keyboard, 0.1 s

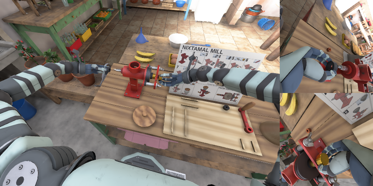R 116 436 411, -97 1 23, 5 98 18, 27, tips 7 20 104, 20 60 106, 3 60 105, -10 54 102. L -187 437 472, 97 0 -22, -17 -64 -75, 21, tips 12 -21 104, 20 -55 105, 5 -54 105, -9 -36 46. Base. Camera 606, 0 82 57, 100 0 0

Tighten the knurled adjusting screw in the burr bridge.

R> z11 thumb 1 -6 0 index 0 4 0 middle 0 3 0 ring 0 5 0 L> x15
